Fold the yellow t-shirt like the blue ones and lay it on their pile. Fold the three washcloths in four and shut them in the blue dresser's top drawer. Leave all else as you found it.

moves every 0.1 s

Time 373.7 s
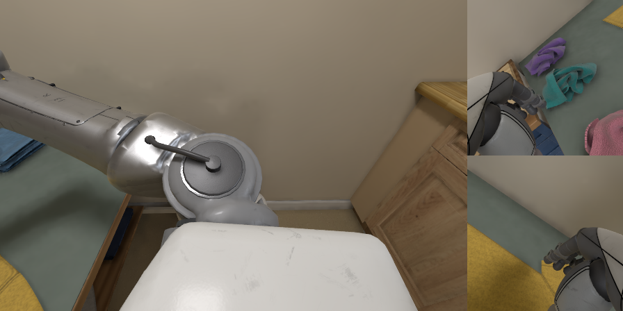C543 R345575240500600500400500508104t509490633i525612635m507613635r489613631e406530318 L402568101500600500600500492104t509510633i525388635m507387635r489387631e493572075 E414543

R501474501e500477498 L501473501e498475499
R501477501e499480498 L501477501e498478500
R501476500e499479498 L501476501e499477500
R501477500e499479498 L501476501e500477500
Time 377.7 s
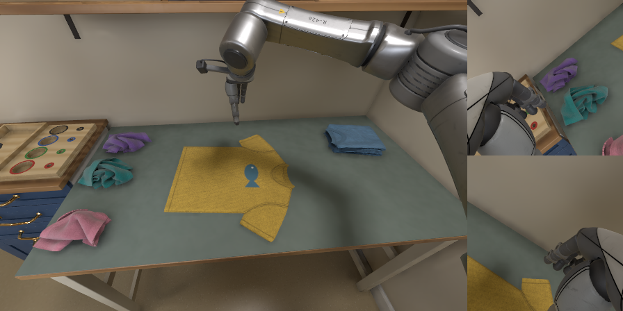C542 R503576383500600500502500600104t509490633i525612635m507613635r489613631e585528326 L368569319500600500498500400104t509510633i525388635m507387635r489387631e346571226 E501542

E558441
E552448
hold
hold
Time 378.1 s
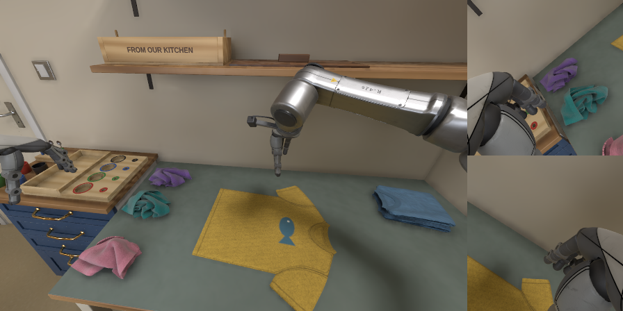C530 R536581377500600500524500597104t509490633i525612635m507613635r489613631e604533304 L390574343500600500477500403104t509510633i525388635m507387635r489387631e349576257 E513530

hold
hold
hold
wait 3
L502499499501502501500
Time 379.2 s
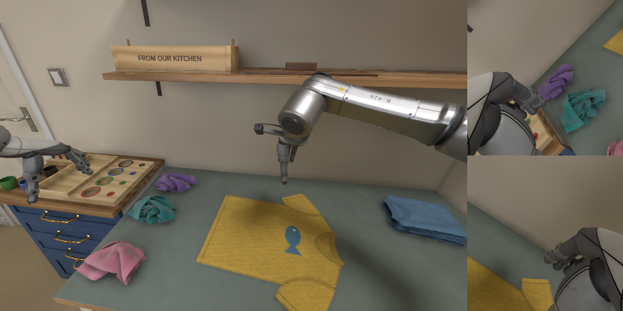C529 R538582376500600500525500597104t509490633i525612635m507613635r489613631e605534302 L395574347494600505462502407104t509510633i525388635m507387635r489387631e350576261 E514529

L517497510508517508500e503499513
L520496512509520509500e502498512
L523496513510522511500e503496515
R501499498 L526495514512524513500e503497516
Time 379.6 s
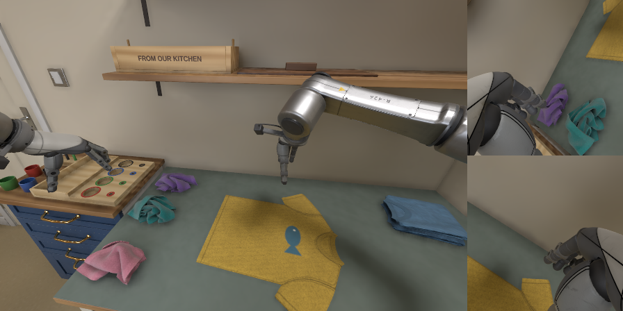C529 R538582376500600500525500597104t509490633i525612635m507613635r489613631e605534302 L403573354483596522436506424104t509510633i525388635m507387635r489387631e351575266 E514529

L529494516514527514500e504496518
L533493516516529515500e503495516
L535491517519531517500e504495517
L538489517521532519500e505494519
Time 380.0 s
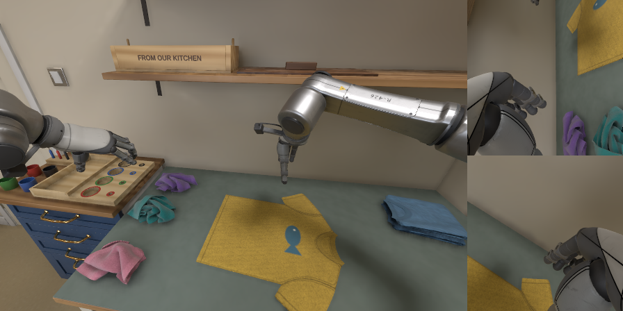C529 R538581376500600500525500597104t509490633i525612635m507613635r489613631e605534302 L417569363477582553409501459104t509510633i525388635m507387635r489387631e353572273 E514529

L542487517523533519500e506493520
L547484519527535520500
L550482523532534520500e507491521
L546483529535527514500e505493515
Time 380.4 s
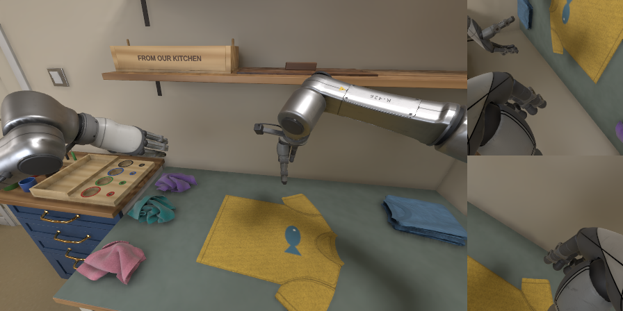C529 R538582376500600500525500597104t509490633i525612635m507613635r489613631e605533302 L437561374492547588402480502104t509510633i525388635m506387635r489387631e355567282 E514529

L534489532531516504500e504498510
L518499530523506494500e501504502
L508511523514502488500e500509498
L505522515509502486500e499509495
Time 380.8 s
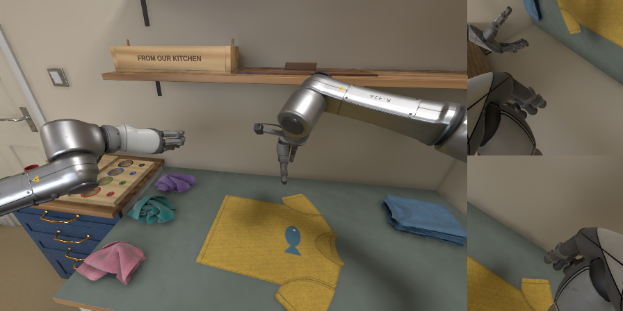C529 R538582376500600500525500597104t509490633i525612635m507613635r489613631e605534302 L445562387503519598401487505104t509510633i525388635m506387635r489387631e356567284 E514529

L508530505506505487500e498511493
L515533494505511492500e499509495
L523531483508517499500e499509496
L532523472514523508500
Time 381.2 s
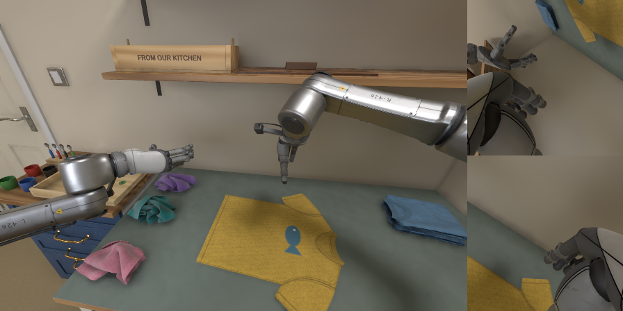C529 R538581376500600500525500597104t509490633i525612635m507613635r489613631e605534302 L453574383522508597403492522104t509510633i525388635m506387635r489387631e355570281 E514529

L542513461522529517500
L548500453533533523500e504495511
L550492446545537528500e507494517
L548491441555539532500e508490520
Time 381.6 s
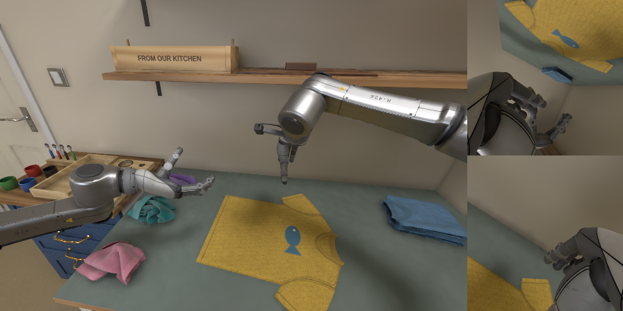C529 R538582376500600500525500597104t509490633i525612635m507613635r489613631e605534302 L475573362567477570433441545104t509510633i525388635m506387635r489387631e356569284 E514529

L543491437562541533500
L534498438565542532500
L523508444565542531500
L511518454563541531500e509484518
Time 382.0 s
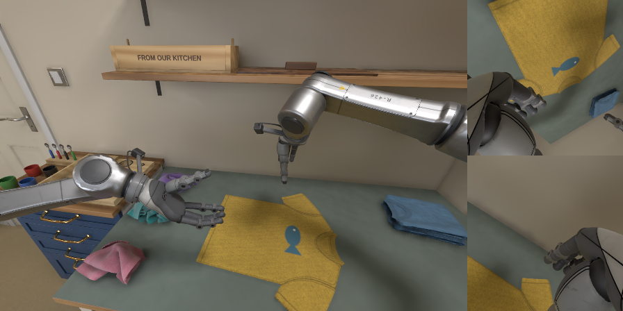C529 R538581376500600500525500597104t509490633i525612635m507613635r489613631e605533302 L489575334599486494485402487104t509510633i525388635m506387635r489387631e359563291 E514529

L500525467559540531500e508481518
L490529480553537531500e509482515
L483529493548534531500e508487514
L478524505543531530500e507486512
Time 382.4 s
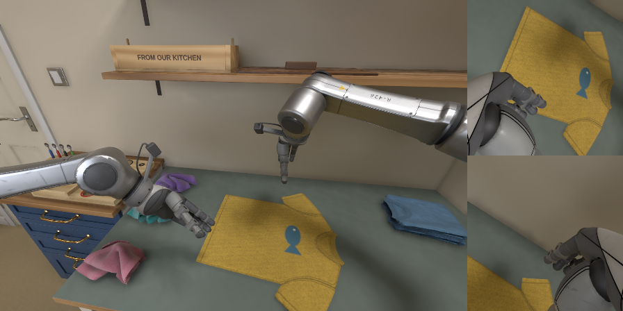C529 R538581376500600500525500597104t509490633i525612635m507613635r489613631e605534302 L482590326576549458499436423104t509510633i525388635m506387635r489387631e362555296 E514529

L474519513539527530500e508487511
L473514518535523529500e506489509
L473507522530520527500e506489508
L475502523525516525500
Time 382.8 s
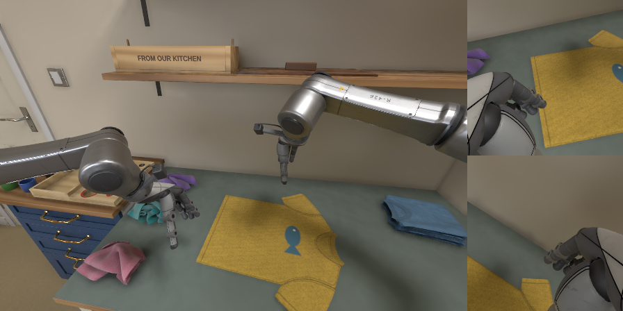C529 R538582376500600500525500597104t509490633i525612635m507613635r489613631e605534302 L469598336535590473487477404104t509510633i525388635m506387635r489387631e364549299 E514529

L477498522522513522500
L480495520518510519500
L483493516514508516500
L487493512511506513500
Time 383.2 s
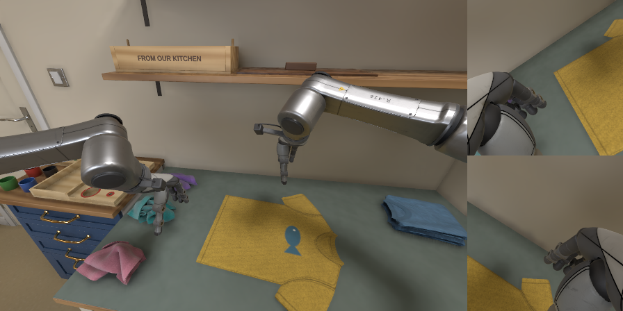C529 R538582376500600500525500597104t509490633i525612635m507613635r489613631e605534302 L459597345507600494477496403104t509510633i525388635m506387635r489387631e365545300 E514529

L491495509508504509500
L496496505505502505500
hold
hold
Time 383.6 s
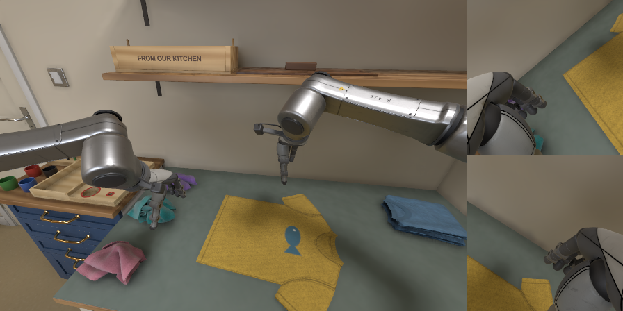C529 R538582376500600500525500597104t509490633i525612635m507613635r489613631e605534302 L457596348500600500474500403104t509510633i525388635m506387635r489387631e365544300 E514529

hold
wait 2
L501498497
hold
hold
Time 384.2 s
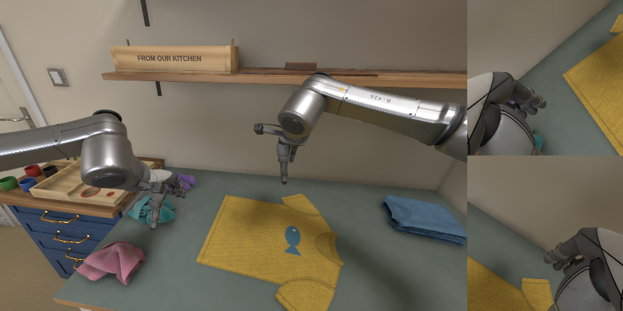C529 R538582376500600500525500597104t509490633i525612635m507613635r489613631e605534302 L457595347500600500474500403104t509510633i525388635m506387635r489387631e365544300 E514529

hold
R503503479t500502501i500498501m500497500r500497500 L508500500t500497501i500503501m500503500r500503500
R504508459t501505501i500495501m500495500r500495500 L515501502500500501500t501495501i500505501m500505500r500505500
R506512451t501506500i500496500m500495500r500495500 L518503502m500505500r500505500
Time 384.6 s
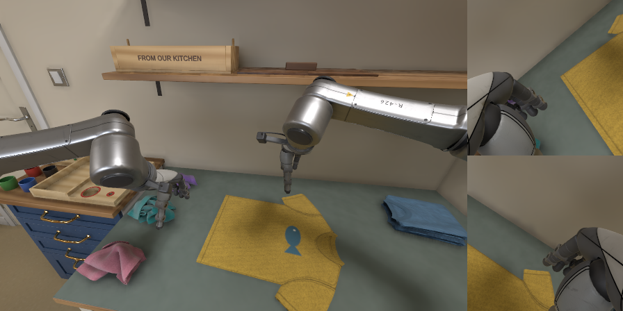C529 R539584365500600501525499597098t509494634i525606637m506609635r489609631e609533299 L461596348500600500474500403098t509506634i525392636m506391635r489391631e368547304 E514529

R506513452t501506500i500497499m500494500r500494500 L517506502t501495500i500504500m500506500r500506500
R505515455i500498498m500495500r500495500 L515508502t501494499i500505499m500505500r500505500
R505517456t501505500i500495498m500494500r500494500 L514510502t501496499i500508499m500506500r500506500
R505519458t501505500i500493499m500495500r500495500 L514512501t501495500i500509500m500505500r500505500
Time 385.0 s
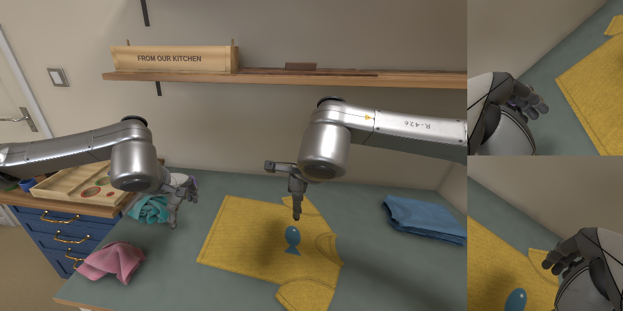C529 R541591347500600501525499597085t510500634i524601635m506602635r489602631e617535294 L467600349500600500474500403084t510500633i525400635m506398635r489398631e373552312 E514529

R505520460t501506500i500495500m500494500r500494500 L514514500t501494500i500504500m500506500r500506500
R505522463t501507500i500494500m500492500r500492500 L513515500t501494500i500505500m500508500r500508500
R505524464t501506500i500493500m500491500r500494500 L511516500t501494500i500506500m500509500r500506500
R506524466t501507500i500491500m500490500r500493500 L510517500t501493500i500509500m500510500r500507500
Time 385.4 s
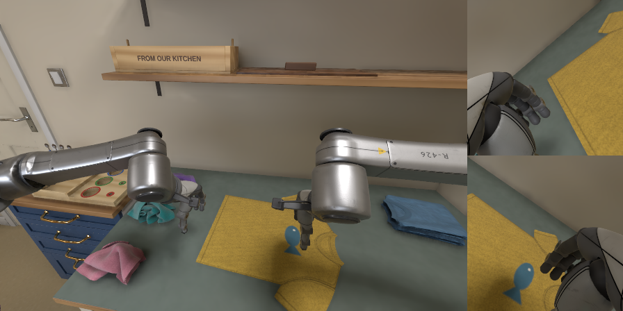C529 R543601332500600501525499597068t512508634i524592635m506592635r489594631e621538291 L472607350500600500474500403068t512492634i525408635m506408635r489406631e378558317 E514529

R506525467t501509500m500495500r500494500 L510518499t501493500i500506500m500505500r500506500
R505526470t502510500i500495500m500495500r500492500 L509519499t501492500i500506500m500505500r500508500
R505527472t502510500i500495500m500495500r500491500 L508519499t501491500i500505500m500505500r500509500
R505527474t500503500i500495500m500495500r500495500 L507520498t501491501i500505500m500505500r500505500
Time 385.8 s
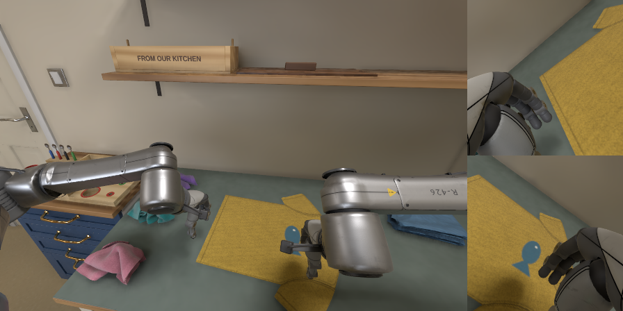C529 R545613320500600500525500597049t514520634i524585635m506585635r489584631e623544290 L475616350500600500474500403051t513482634i525415635m506415635r489416631e381564320 E514529

R505528475t500502500i500495500m500495500r500495500 L507522497t500497500i500505500m500505500r500505500
R505532477t500502500i500495500m500495500r500496500 L506525497t500497500i500505500m500505500r500504500
R505535479500501500500t500503500m500496500 L505530498t500497500i500503500m500501500
R505538481t500504500m500499500 L505534498t501484497i500508499m500504499
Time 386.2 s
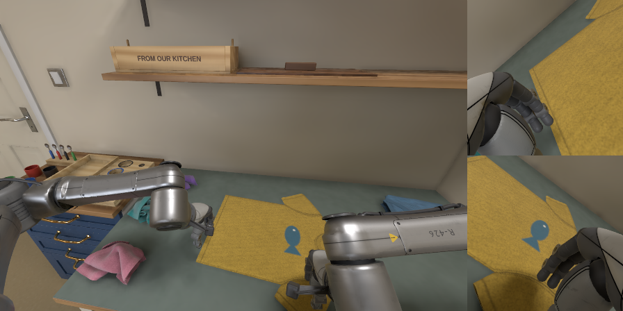C529 R547627311500600500526500597042t514522634i524579635m506579635r489579631e624555290 L478628350500600500474500403041t514477634i525421635m506419635r489420631e383571321 E514529

R505537483500500500500t501515498i500492499m500496499 L504533498t500499500i500501500m500502500
R503524489t500501500i501500500m500499500 L502520498
L501507498
Rt499493501i500504501
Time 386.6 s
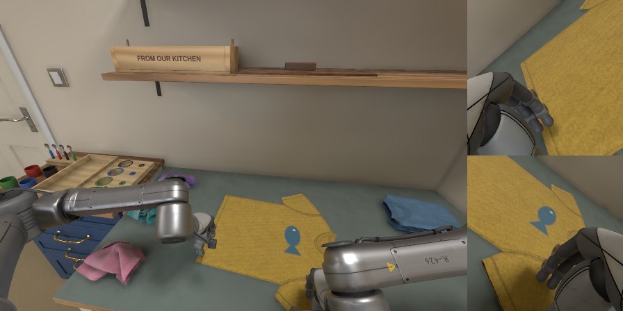C529 R548635307500600500526500597037t514525634i525578635m506578635r489579631e625563289 L478636349500600500474500403039t514477634i525422635m506422635r489421631e384577321 E514529

Rm500501500
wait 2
R501499499 L500498500
hold
L500499500
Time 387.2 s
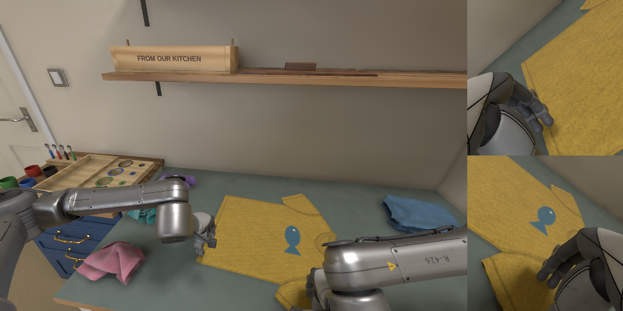C529 R548635307500600500526500597040t514523634i525579636m506579635r489579631e625563289 L478635350500600500474500403039t514477634i525422635m506422635r489421631e384577321 E514529

hold
L500499499
hold
R500503498 L500503499
R500510498 L500510498
R500515498 L500514498
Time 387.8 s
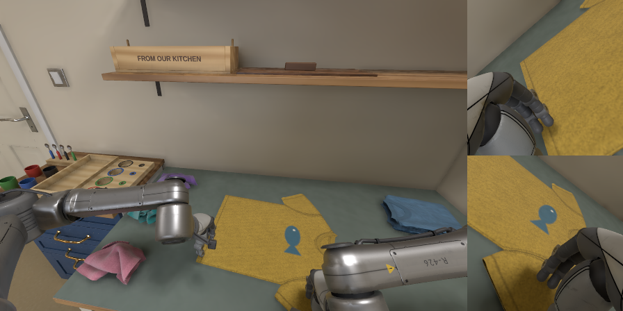C529 R548637307500600500526500597040t514523634i525579636m506579635r489579631e625564289 L478637349500600500474500403039t514477634i525422635m506422635r489421631e384578321 E514529

R500516498 L500516498
R500512498 L500512498
R500506498 L501506499
hold
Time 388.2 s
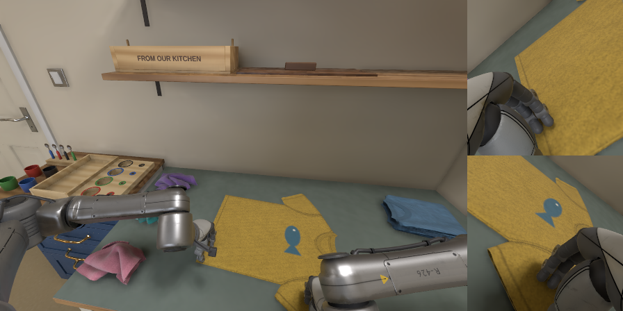C529 R548643306500600500526500597040t514523634i525579636m506579635r489579631e625568289 L478643349500600500474500403039t514477634i525422635m506422635r489421631e385581320 E514529

L500499499
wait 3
R500500499 L500500499
R500501499
R500502499 L500501499
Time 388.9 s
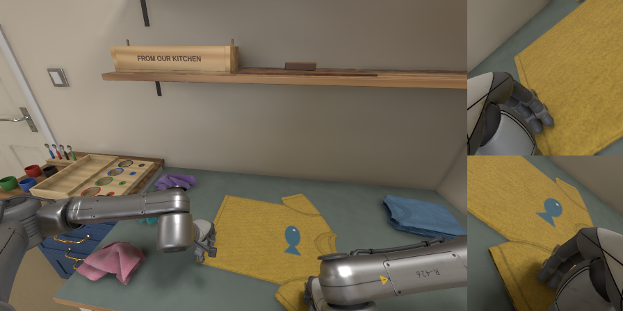C529 R548643306500600500526500597040t514523634i525579636m506579635r489579631e624569289 L478643349500600500474500403039t514477634i525422635m506422635r489421631e384581320 E514529

R500502499
R500502499 L501500499
L501501499
R500501499
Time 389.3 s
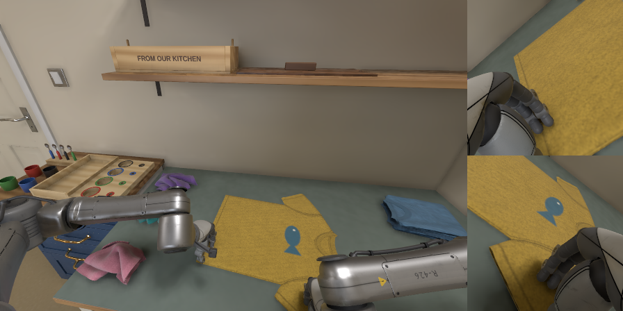C529 R548644307500600500526500597040t514523634i525579636m506579635r489579631e624569289 L478643349500600500474500403039t514477634i525422635m506422635r489421631e385581320 E514529

R500502499t500502500i500498500m500499500r500498500 L500502499t500499500i500502500m500502500r500502500
Rt500505499i500496499r500496500 L500502499t500497500m500501500r500505500
Rt501512498i500492499m500497500r500494500 L500502499t501488498i500507499m500503499r500506500
Rt501518496i499489498m500495499 L500503499t502479495i499512497m500506498r500505500
